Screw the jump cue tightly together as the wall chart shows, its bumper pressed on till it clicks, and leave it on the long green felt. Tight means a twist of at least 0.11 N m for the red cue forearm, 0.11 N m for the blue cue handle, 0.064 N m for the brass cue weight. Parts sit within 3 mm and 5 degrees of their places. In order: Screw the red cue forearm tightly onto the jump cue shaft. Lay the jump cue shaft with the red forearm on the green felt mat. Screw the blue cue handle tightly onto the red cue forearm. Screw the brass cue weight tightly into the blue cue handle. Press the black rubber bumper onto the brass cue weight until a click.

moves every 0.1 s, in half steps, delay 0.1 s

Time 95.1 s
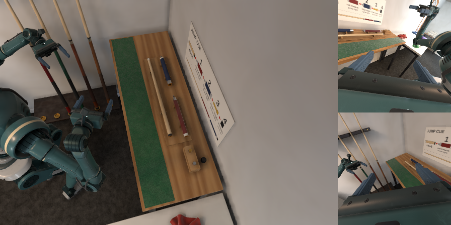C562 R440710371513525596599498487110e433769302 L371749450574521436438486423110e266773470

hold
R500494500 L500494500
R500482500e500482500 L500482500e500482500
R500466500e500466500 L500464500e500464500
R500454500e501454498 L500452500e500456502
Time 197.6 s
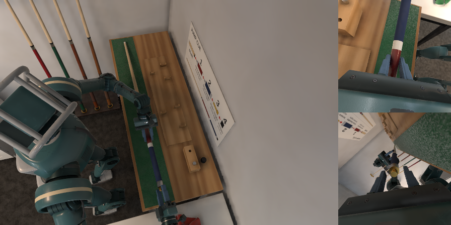C562 R508775296475511596485598485048e457749210 L491784356515582444403500475024e431768433

R500500500530486385500
R500500500531486387500
R500500500531488387500
R500500500531488387500
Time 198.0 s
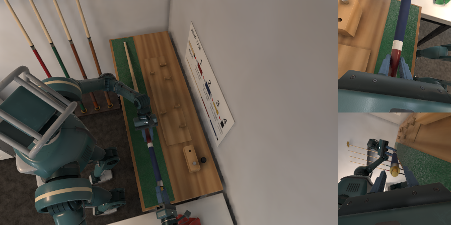C562 R508775296475511596566575509048e455755212 L491784356515582444403500475024e431768433

R500498500531486387500
R500500500531486387500e491530515
R500500500530486385500
R500500500530488385460
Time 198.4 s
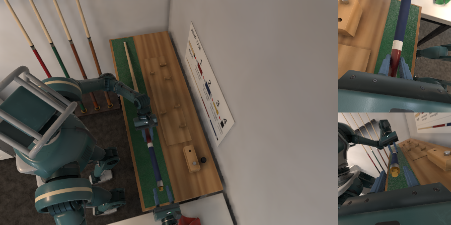C562 R508775296474511596596495526048e452762215 L491784356515582444403500475024e431768433

R500500500531488387460
R500500500528488394460
R500500500518492433463
R500500500506496476500
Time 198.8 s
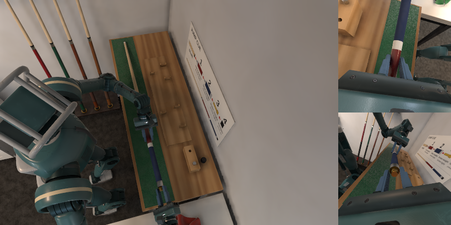C562 R508775296475510596566429525019e450769220 L491784356515582444403500475024e431768433

hold
hold
R498500500
hold
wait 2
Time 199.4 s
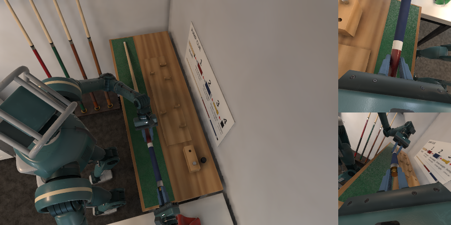C562 R508775296475510596565428525017e450769220 L491784356515582444403500475024e431768433

R500500500488506549500
R498500500474510598500
R498500500469512613500
R499500502469512613500
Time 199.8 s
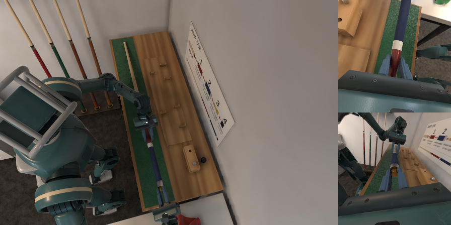C562 R508775296475510596594479527017e452764216 L491784357515582444403500475024e431768433

R499500502469512613500e515460478
R498500500469512613500
R498500500469512613500
R498500500470514615500
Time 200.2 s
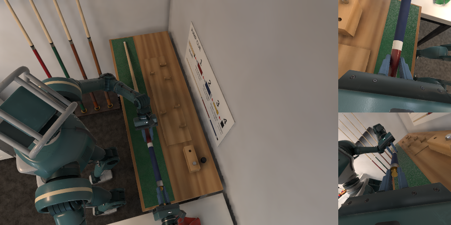C562 R508775296475510596577562514017e455756212 L491784357515582444403500475024e431769433

R498500500470514615500
R499500502469512613500
R500500502469512613500
R499500502469512613500
